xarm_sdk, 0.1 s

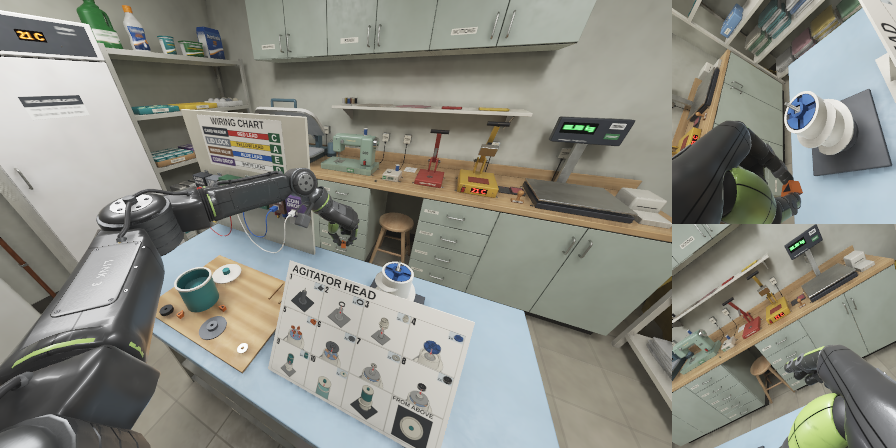R 442 -365 469, 40 83 -38, 89 -44 -4, 96, tips 15 -12 123, 21 106 124, 4 106 125, -13 107 122, -28 104 102. L 587 229 262, 21 7 -97, -37 93 -1, 1, tips 15 -35 124, 16 -57 125, 7 -45 64, -10 -42 56, -22 -41 51. Base. Camera 104 36 648, 77 35 -53, 41 -91 0
right.set_servo_cartesian([442.5, -365.3, 469.4, -173.9, -67.3, 57.9])
right.set_gripper_position(850)
right.move_thumb(14.9, -12.0, 123.1)
right.move_index(21.1, 105.6, 124.2)
right.move_middle(3.9, 106.3, 125.3)
right.move_ring(-12.5, 106.7, 121.6)
right.move_little(-28.1, 104.4, 102.2)
left.set_servo_cartesian([586.6, 229.2, 261.7, -179.4, 13.1, -158.1])
left.set_gripper_position(13)
left.move_thumb(14.8, -34.7, 124.0)
left.move_index(15.9, -57.3, 125.1)
left.move_middle(6.8, -45.0, 63.6)
left.move_ring(-10.3, -41.8, 55.9)
left.move_little(-21.8, -41.1, 51.0)
base.move(0.0, 0.0, 0.0)

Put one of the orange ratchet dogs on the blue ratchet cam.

right.set_servo_cartesian([442.2, -365.7, 469.6, -174.1, -67.3, 58.2])
left.set_servo_cartesian([613.5, 171.8, 248.6, -178.4, 13.1, -166.1])
left.set_gripper_position(4)
left.move_thumb(16.6, -47.7, 119.7)
left.move_index(18.0, -43.8, 120.1)
left.move_middle(6.7, -44.9, 63.5)
left.move_ring(-10.6, -42.0, 55.7)
left.move_little(-21.3, -40.8, 51.5)
